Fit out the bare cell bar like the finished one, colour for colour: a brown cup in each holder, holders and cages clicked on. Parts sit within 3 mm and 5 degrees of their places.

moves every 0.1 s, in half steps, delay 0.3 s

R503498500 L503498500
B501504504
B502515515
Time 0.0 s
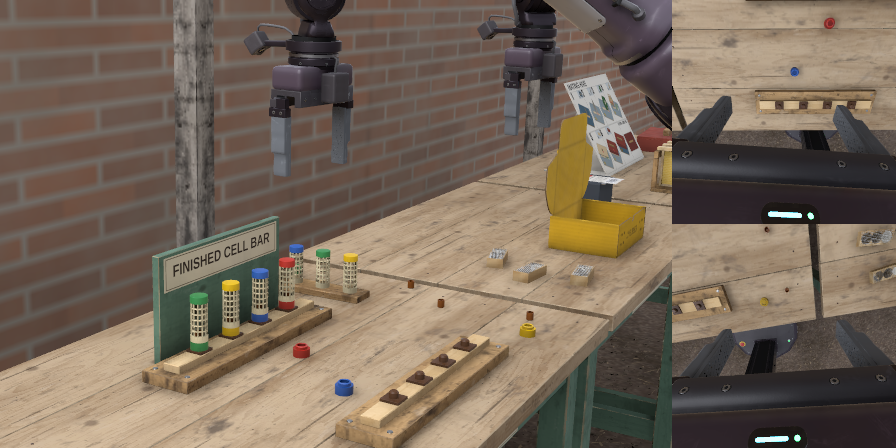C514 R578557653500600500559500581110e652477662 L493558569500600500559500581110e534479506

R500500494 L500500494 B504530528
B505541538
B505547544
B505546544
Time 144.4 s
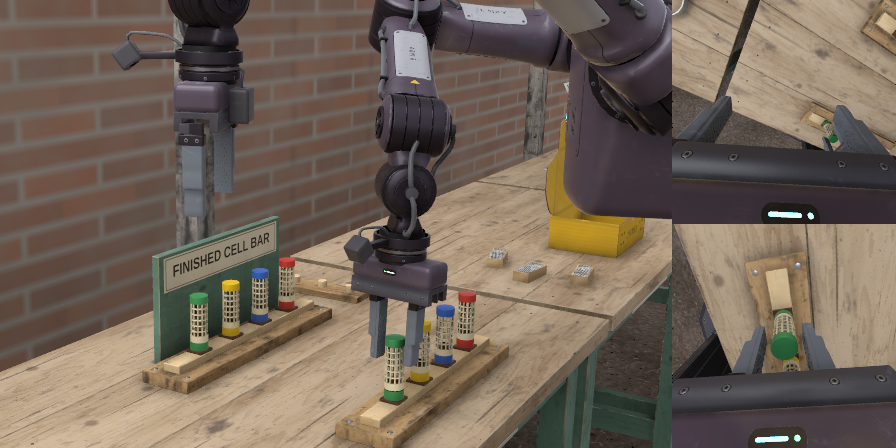C514 R520615548498600497418500557038e525513617 L467558515500600500514500599110e532479479

R504498504500500500462
Re501496493
hold
hold
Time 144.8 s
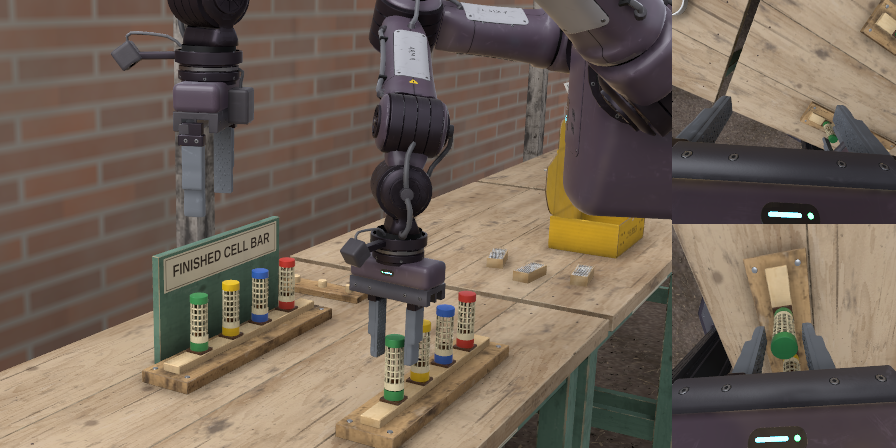C514 R520614548500600500418500557038e525513614 L467558515500600500514500599110e532479479

R501500501
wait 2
R501508501
R501518501
R501524501
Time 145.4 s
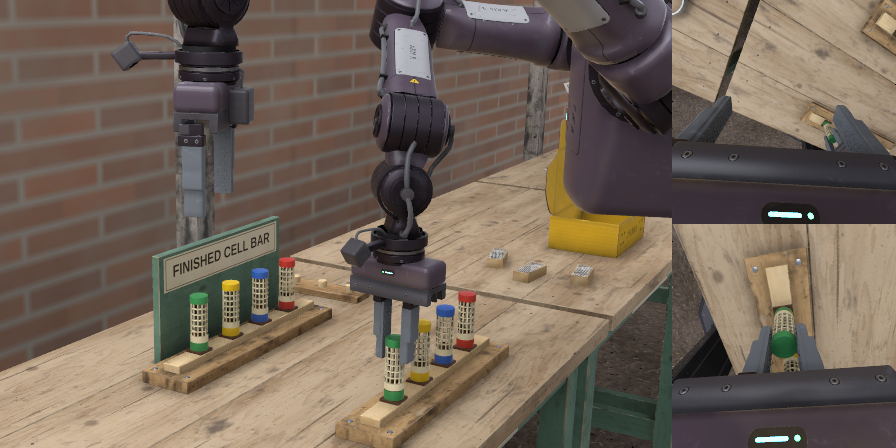C514 R520614548500600500418500557024e526512614 L467558515500600500514500599110e532479479

R501530501
hold
hold
R501518504
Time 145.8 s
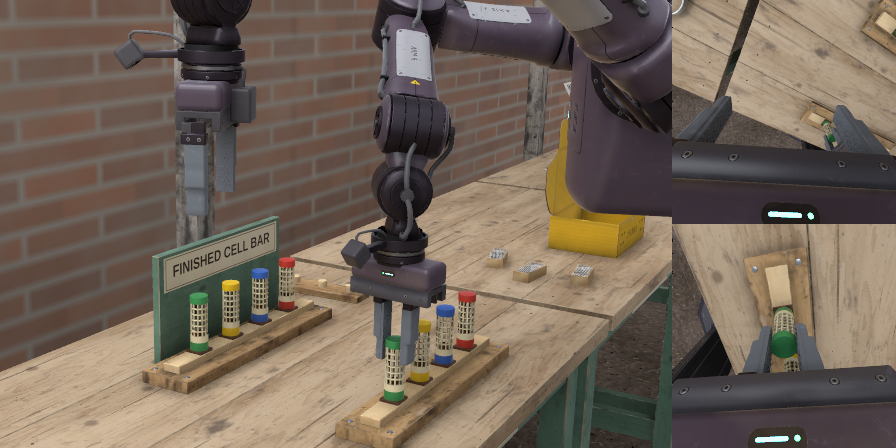C514 R520615548500600500418500557024e526512613 L467558515500600500514500599110e532479479

R501506504
R503498503
R503494503
R503492503
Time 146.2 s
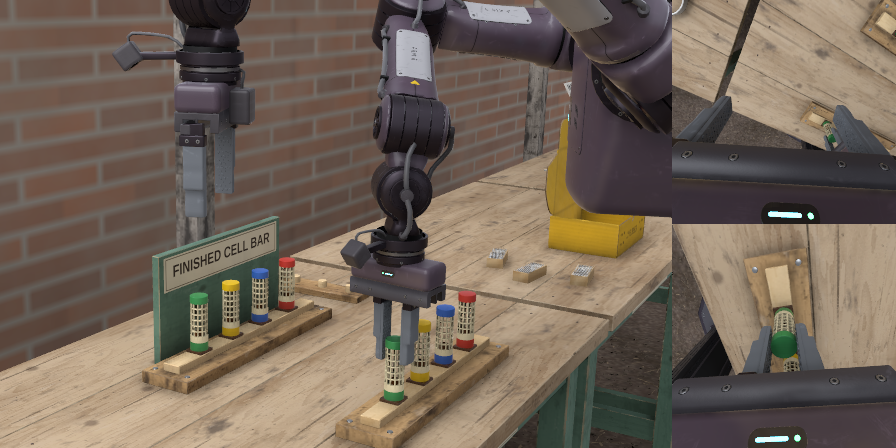C514 R520615548500600500418500557024e526513614 L467558515500600500514500599110e532479479

hold
hold
hold
R501492501500500500518
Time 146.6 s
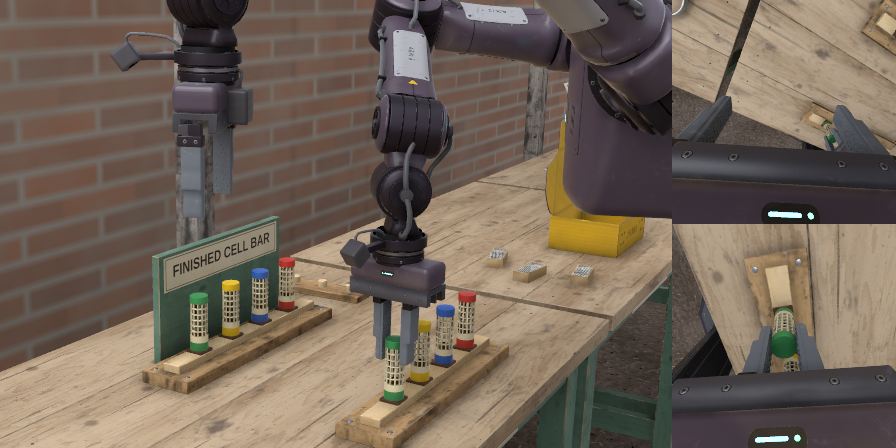C514 R520615548500600500418500557024e525513614 L466558514500600500514500599110e532479479

hold
hold
hold
hold
hold
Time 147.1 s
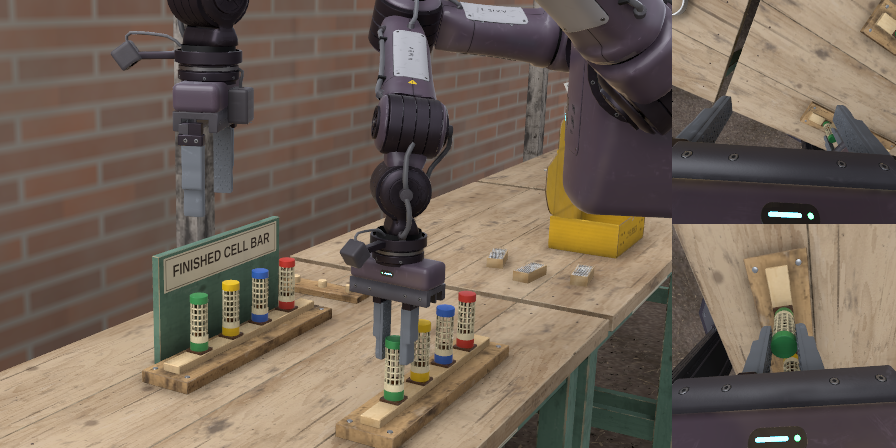C514 R520615548500600499418501557024e525513614 L467558515500600500514500599110e532479479

hold
R503490503
R503476503
R503464503
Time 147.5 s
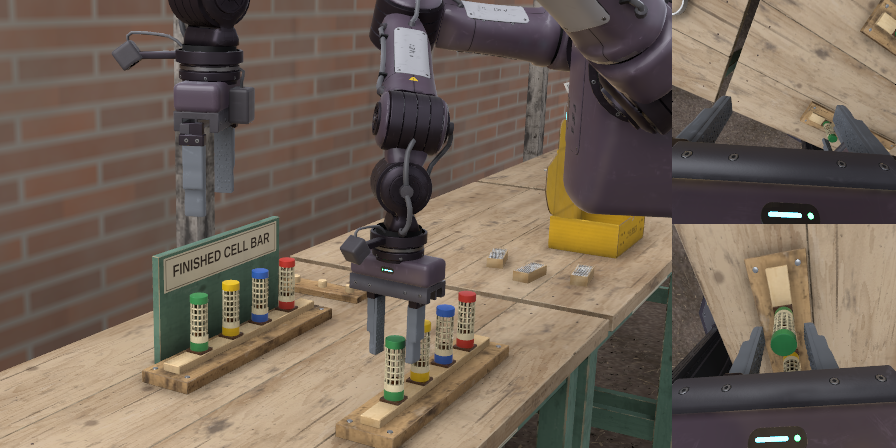C514 R520614548500600500418500557042e526512615 L467558515500600500514500599110e532479479

R503458506e504472504
R499452518
R493450535
R491456550
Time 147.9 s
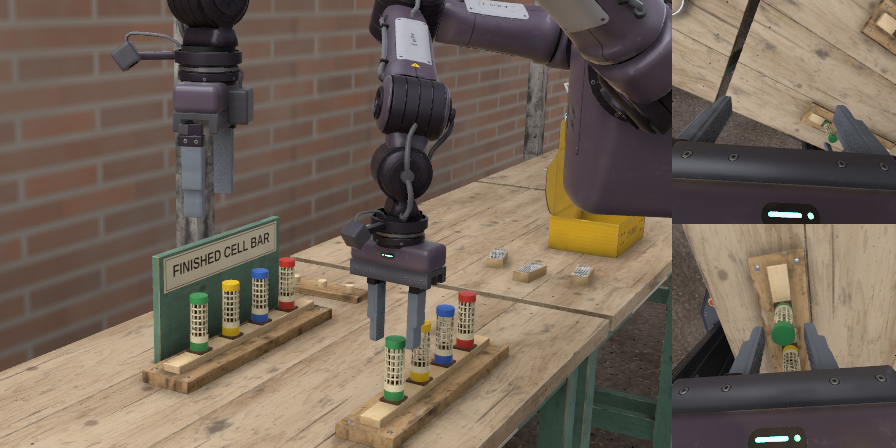C514 R520608548500600500418500557042e526510616 L467558515500600500514500599110e532479479

R490464557
R491472552
R494476541
R498482528
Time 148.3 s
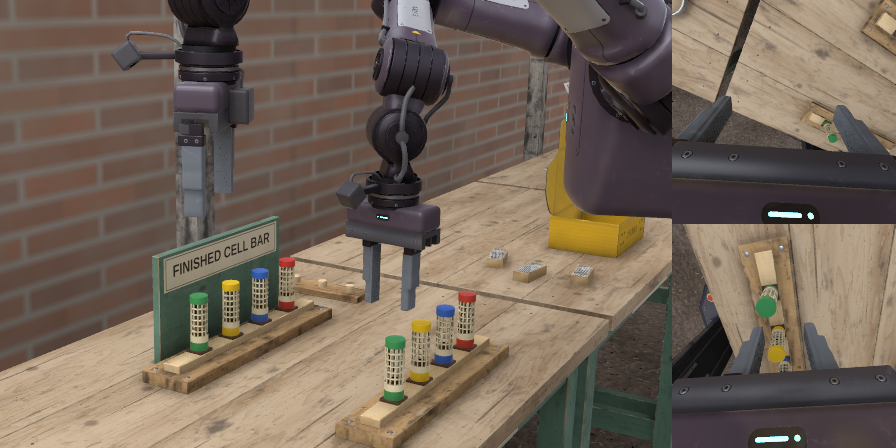C514 R518598556500600499418500557042e527503624 L467558515500600500514500599110e532479479

R499488518
R499494510
hold
R503500503
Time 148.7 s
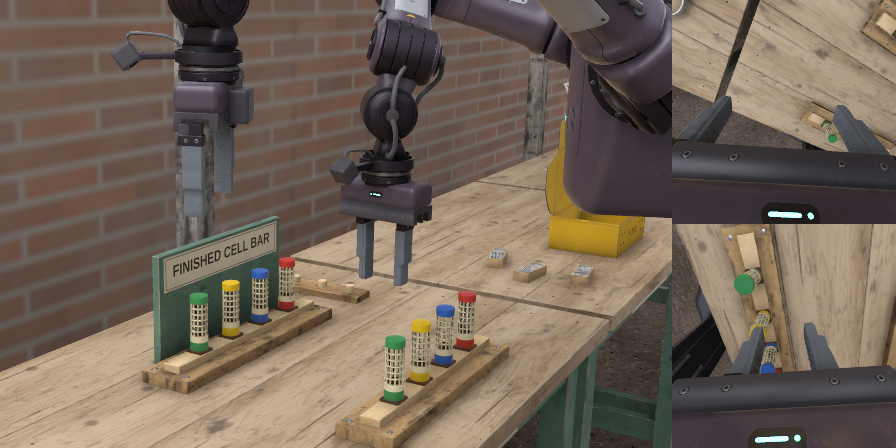C514 R516594564500600499418501557042e528499633 L467558515500600500514500599110e532479479

hold
hold
hold
hold
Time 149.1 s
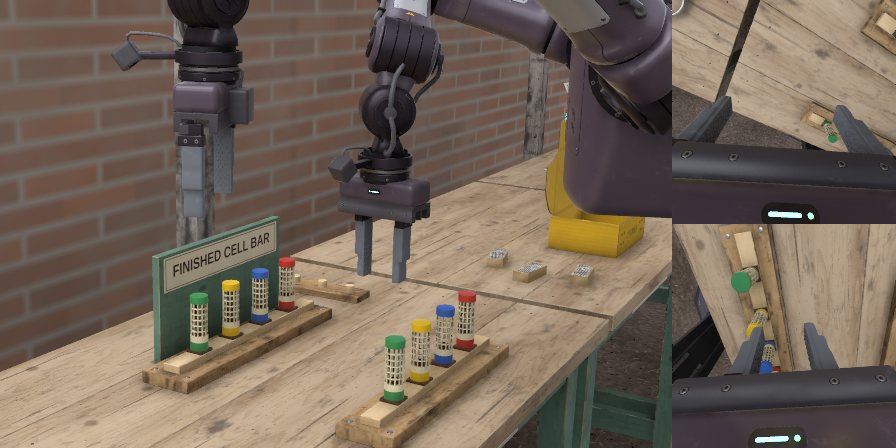C514 R516593565500600500418500557042e528499634 L467558515500600500514500599110e532479479

hold
hold
hold
hold
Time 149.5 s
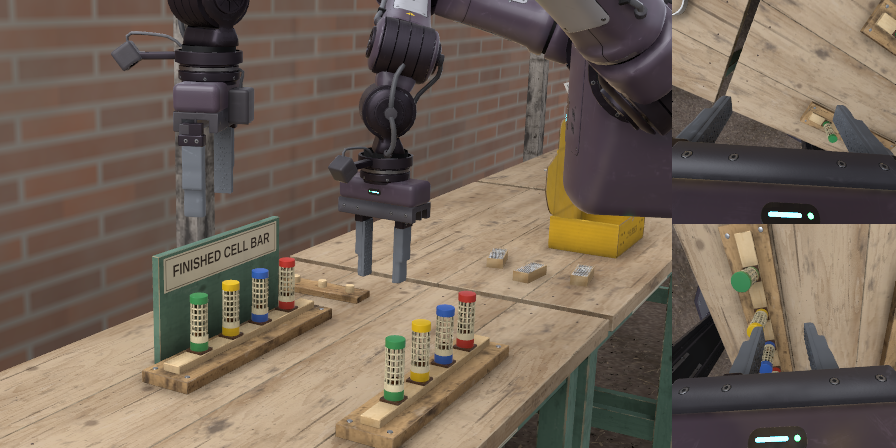C514 R516593565500600500418500557042e528499634 L467558515500600500514500599110e532479479

done
